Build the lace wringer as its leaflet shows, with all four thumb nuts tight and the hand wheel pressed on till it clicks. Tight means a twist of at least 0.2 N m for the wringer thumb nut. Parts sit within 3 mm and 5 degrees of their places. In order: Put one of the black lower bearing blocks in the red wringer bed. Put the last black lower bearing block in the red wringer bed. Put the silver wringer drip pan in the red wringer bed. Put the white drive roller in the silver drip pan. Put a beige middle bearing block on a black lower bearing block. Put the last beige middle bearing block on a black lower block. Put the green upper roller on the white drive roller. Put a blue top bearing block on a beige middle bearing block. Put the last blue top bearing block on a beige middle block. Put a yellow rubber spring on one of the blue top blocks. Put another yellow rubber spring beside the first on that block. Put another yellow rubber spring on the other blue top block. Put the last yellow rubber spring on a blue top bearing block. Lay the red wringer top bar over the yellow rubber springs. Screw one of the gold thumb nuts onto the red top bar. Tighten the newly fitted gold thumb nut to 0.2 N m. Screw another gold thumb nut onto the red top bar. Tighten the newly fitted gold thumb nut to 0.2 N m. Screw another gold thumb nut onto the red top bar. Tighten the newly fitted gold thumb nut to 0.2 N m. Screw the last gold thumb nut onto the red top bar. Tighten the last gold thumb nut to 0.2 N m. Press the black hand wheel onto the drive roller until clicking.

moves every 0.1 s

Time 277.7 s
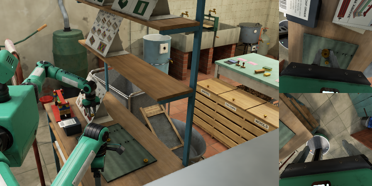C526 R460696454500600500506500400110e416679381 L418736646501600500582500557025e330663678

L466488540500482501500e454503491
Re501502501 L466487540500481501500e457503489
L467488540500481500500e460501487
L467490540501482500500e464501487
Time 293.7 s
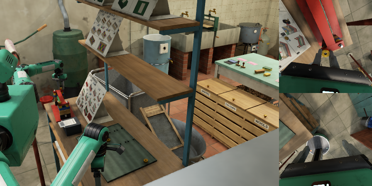C526 R460696454500600500506500400110e416679381 L335735752500600500401500516024e297667668

L499498498500494500511e501504501
L499499499500486500500
L499499499500470500500
L499499499500454500500
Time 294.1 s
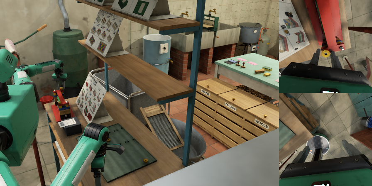C526 R460696454500600500506500400110e416679381 L335735752500600500400500491035e297668668

L499499499500447500500
L499499499500447500500
L499498499500447500500
L499498499500446500500
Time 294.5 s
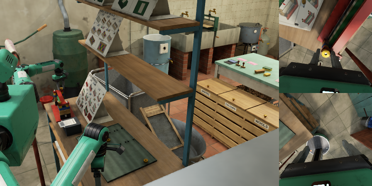C526 R460696454500600500506500400110e416679381 L335735752500600500438500421035e297668668

L499499499500446500500e500503499
L499499499500446500500
L499498499500446500500
L499498499500446500500
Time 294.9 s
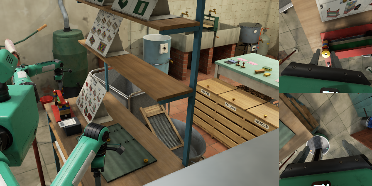C526 R460695454500600500506500400110e416679381 L335735752500600500517500401035e297668668

L499499499500446500500
L499499499500446501500
L499499499500446501500
L499499499500447500500e500503499
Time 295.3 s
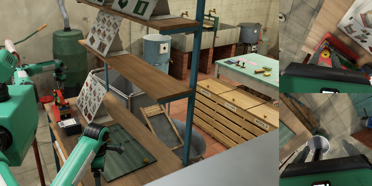C526 R460696454500600500506500400110e416679381 L335735752500600500584500446035e298667668

L499498498501447500500
L499498498501446500500
L499498499500446500500
L499499499500446499500
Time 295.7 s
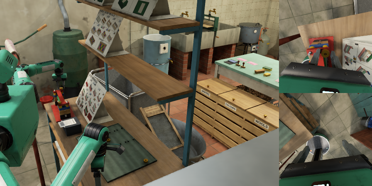C526 R460695454500600500506500400110e416679381 L335735752500600500597500526035e297667668

L499499499500446499500
L499499499500446500500e501502500
L499499499500446500500
L500499499500447500500
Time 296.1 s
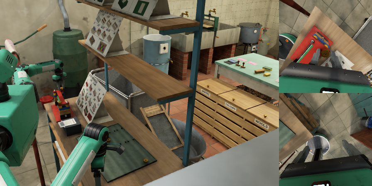C526 R460695454500600500506500400110e416679381 L335735752500600500546500589035e297668668

L499498499500447500500
L499498499501446500500
L499499499501446500500
L499499499500449500500e501501500
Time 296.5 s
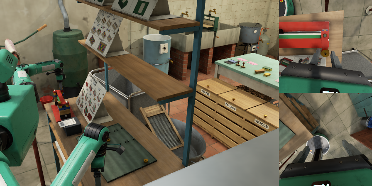C526 R460696454500600500506500400110e416679381 L335735752500600500466500594035e297667668

L499499499500462500500
L499499499500477500465
L499498499500495500500
L499498499500511500500
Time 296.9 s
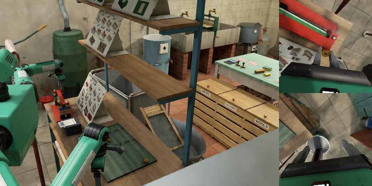C526 R460696454500600500506500400110e416679381 L335735752500600500434500575024e297667668

L498498499500529500500
L498498499500544500500
L498498499500551500500
L498498500500552500500
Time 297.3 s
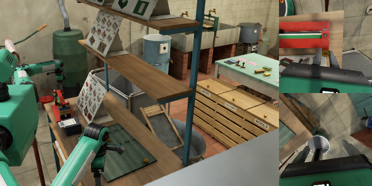C526 R460696454500600500506500400110e416679381 L335735752500600500486500599024e297667668

L498498500500553500500e501504500
L498498500500552500500
L498498501500552500500
L498498501500552500500
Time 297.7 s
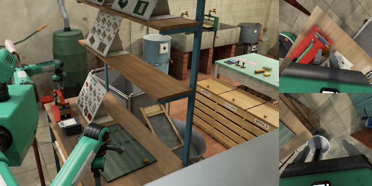C526 R460696454500600500506500400110e416679381 L335735751500600500561500580024e297668668

L498498501500552500500
L498498502500553500500
L499498502500553500500
L499498502500553500500
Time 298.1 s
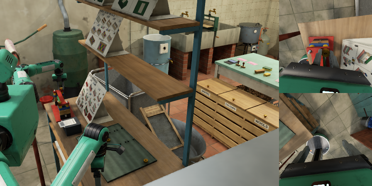C526 R460696454500600500506500400110e416679381 L335735751500600500599500513024e297667668

L499498502500552500500
L499498502500552499500e501503500
L500498502500553499500
L500498502501552499500
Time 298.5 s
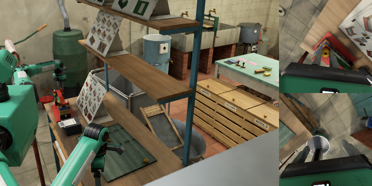C526 R460696454500600500506500400110e416679381 L334735751500600499579500438024e297668668

L501498502501552499500
L501498501500552499500
L501498501500553499500
L501498501500553499500
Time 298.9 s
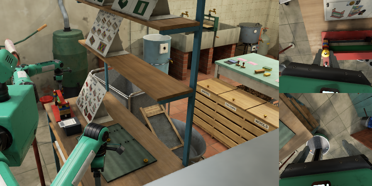C526 R460695454500600500506500400110e416679381 L334735751499600500512500401024e297667668

L501498501500552499500
L501498500500552499500e501504501
L501498500499552499500
L501498500499553499500
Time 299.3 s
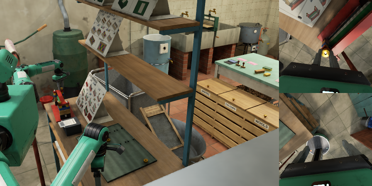C526 R460695454500600500506500400110e416679381 L334735752500600500438500421024e297668668

L501498499500553499500
L501498499500553499500
L501498499500552499500
L500498499500548499500
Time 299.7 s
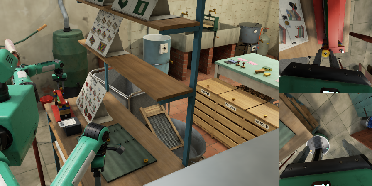C526 R460696454500600500506500400110e416679381 L335735752500600500401500489024e297668668

L500498499500530500500
hold
L500498499499502500500
hold
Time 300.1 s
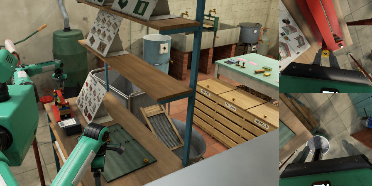C526 R460696454500600500506500400110e416679381 L335735752500600500401500516024e297668668

hold
L499498499500494500514
L499498499500485500511
L499498498500469500500e501503501
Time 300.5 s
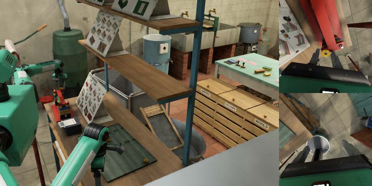C526 R460696454500600500506500400110e416679381 L335735752500600500400500506035e297668668

L499499498500454500500
L499499499500448500500
L499499499500446500500
L499498499501446500500
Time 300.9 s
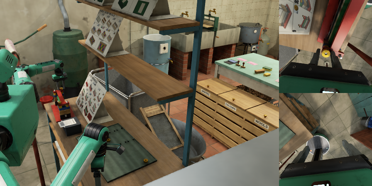C526 R460696454500600500506500400110e416679381 L335735752500600500424500435035e298668668

L499498499501446500500
L499499499500446500500
L499499499500446500500e501503500
L499499499500446500500
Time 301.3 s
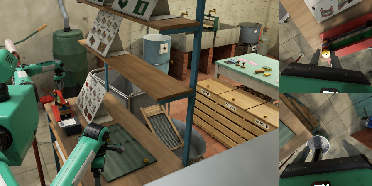C526 R460696454500600500506500400110e416679381 L335735752500600500496500400035e297668668

L499498499500446500500
L499498499500447500500
L499499499500447500500
L499499499500446500500
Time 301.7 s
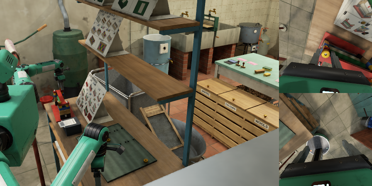C526 R460695454500600500506500400110e416679381 L335735752500600500571500430035e298668668

L499499499500446500500
L499498498500447500500e501503501
L499498498501446500500
L499499499501446500500
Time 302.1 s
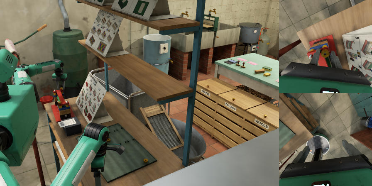C526 R460695454500600500506500400110e416679381 L335735752500600500600500505035e297668668

L499499499500446500500
L499499499500446500500
L499499499500446500500
L499498499500446500500
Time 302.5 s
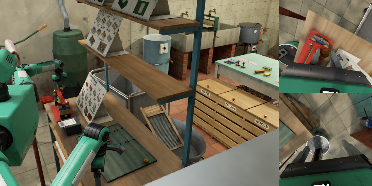C526 R460696454500600500506500400110e416679381 L335735752500600500563500577035e298667668

L499498499501447500500e499502499
L499499499501447500500
L499499499500446500500
L499498499500446500500
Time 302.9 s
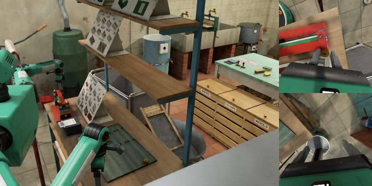C526 R460695454500600500506500400110e416679381 L335735752500600500496500600035e298667668

L500498499501449500500
L499499499501461500500
L499499498500477500465
L499499499500495500500
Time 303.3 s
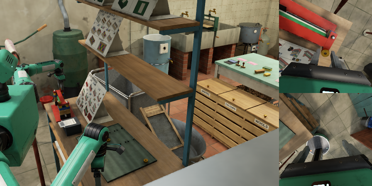C526 R460696454500600500506500400110e416679381 L335735752500600500433500574029e298667668

L499499499500511500500
L498499499500529500500
L498499500500544500500
L498499500500551500500e500505499
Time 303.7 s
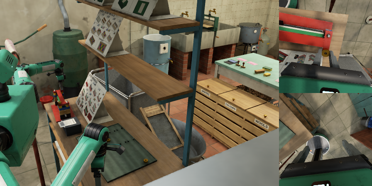C526 R460696454500600500506500400110e416679381 L335735752500600500468500595024e298666668

L498499500500551499500
L498499500500552499500
L498499501500552500500
L498499501500551500500
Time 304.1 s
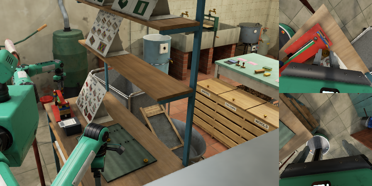C526 R460696454500600500506500400110e416679381 L335735751500600500545500589024e297668668

L498499501500551500500
L498499502500552500500
L498499502500552500500
L499499502500552500500
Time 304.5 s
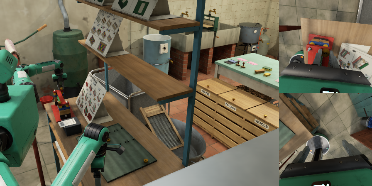C526 R460696454500600500506500400110e416679381 L335735751500600500591500541024e297667668

L499499502500552500500
L499499502500551499500
L500499502500551499500
L500499502500552499500e503504502
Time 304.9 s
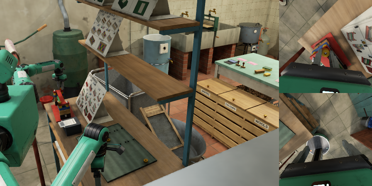C526 R460696454500600500506500400110e416679381 L335735751500600499589500455024e297667668

L500499502501552499500
L501499502501552499500
L501499502500552499500
L501499502500552499500
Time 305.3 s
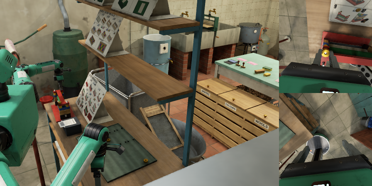C526 R459696454500600500506500400110e416679381 L334735751499600500530500405024e297668668

L501499501500551499500
L501499501500551499500
L501499501500552499500
L501499500500552499500e501504501
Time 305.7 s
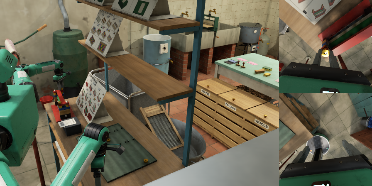C526 R460696454500600500506500400110e416679381 L334736752499600500454500411024e297667668

L501499500499552499500
L501499500499552499500
L501498499500552499500
L501498499500552499500
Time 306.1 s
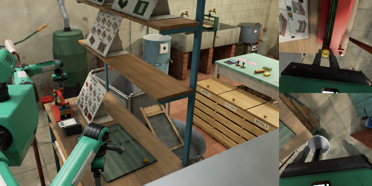C526 R460696454500600500506500400110e416679381 L335736752500600500404500470024e297668668

L500498499500548499500
L500498499500529499500
L500498499500510500500
hold
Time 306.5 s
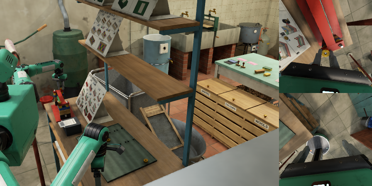C526 R460696454500600500506500400110e416679381 L335736752500600500401500516024e297668668

hold
L499498499500494500514
L499498499500485500511
L499499499500469500500
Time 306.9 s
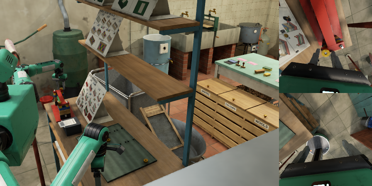C526 R460696454500600500506500400110e416679381 L335735752500600500400500506035e297668668

L499499499500455500500e501504500
L499499499500449500500
L499499499500448500500
L499498499500448500500
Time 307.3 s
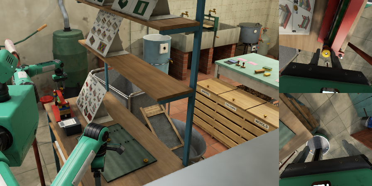C526 R460695454500600500506500400110e416679381 L335736752500600500423500437035e298668668

L499499499500448500500
L499499499501447500500
L499499499501448500500
L499498498500448500500
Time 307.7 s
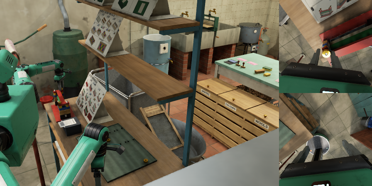C526 R460696454500600500506500400110e416679381 L335736752500600500482500402035e297668668

L499498498500447500500e501503501
L499499499500448500500
L499499499500448500500
L499499499500448500500
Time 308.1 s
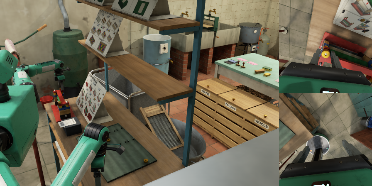C526 R460695454500600500506500400110e416680381 L335736752500600500567500426035e297668668

L499499499500448500500
L499498499500447500500
L499498499501447500500
L499499499501448500500e500502500
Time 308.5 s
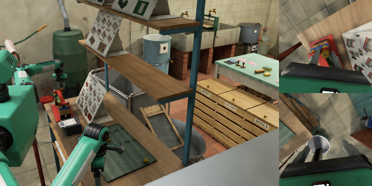C526 R460696454500600500506500400110e416680381 L335735752500600500600500497035e298667668

L499499499500448500500
L499499499500448499500
L499499499500448500500
L499498499500448500500
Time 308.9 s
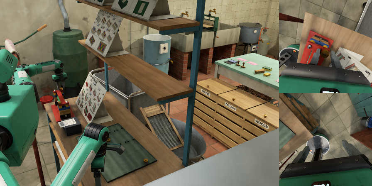C526 R460696454500600500506500400110e416679381 L335736752500600500572500570035e298667668

L500499499501448500500
L499499499501448500500e499502499
L499499498500450500500
L499498498500462500500
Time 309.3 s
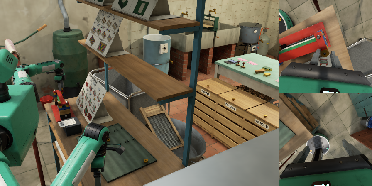C526 R460696454500600500506500400110e416679381 L335736752500600500501500600035e298668668

L499498499500477500465
L499499499500495500500
L499499500501510500500
L499499501501527500500
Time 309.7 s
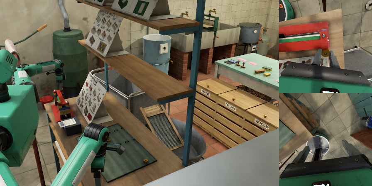C526 R460696454500600500506500400110e416679381 L335736752500600500488500599026e298667668

L499499501500541500500
L499499501500548499500
L499499501501549499500
L499499501501548500500
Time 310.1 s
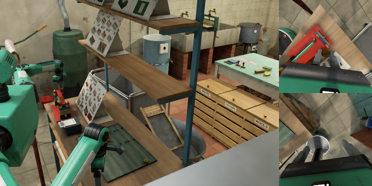C526 R460696454500600500506500400110e416679381 L335736751500600499545500589026e298667668

L499499502501548500500
L499499502500549499500e501504499
L499499502500548499500
L499499502501548500500
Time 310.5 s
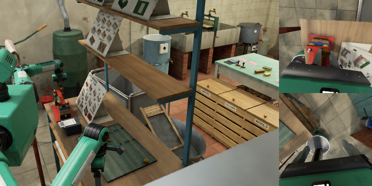C526 R460696454500600500506500400110e416679381 L335736751500600499596500529026e298668668

L499499502501549500500
L500499502501548499500
L500499502501545499500
L500499502501529499500
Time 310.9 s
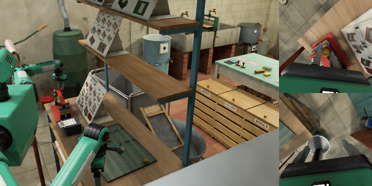C526 R460696454500600500506500400110e416679381 L335736751500600499591500459026e298668668

hold
hold
hold
L500499502501513499500
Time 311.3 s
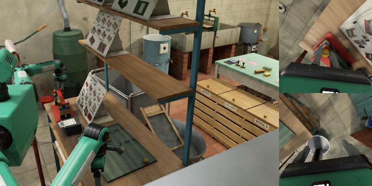C526 R460696454500600500506500400110e416679381 L335736751500600499588500452026e298668668

L500499502501525499500
L500499502501528499500
L501499502501528499500
L501499502501529499500
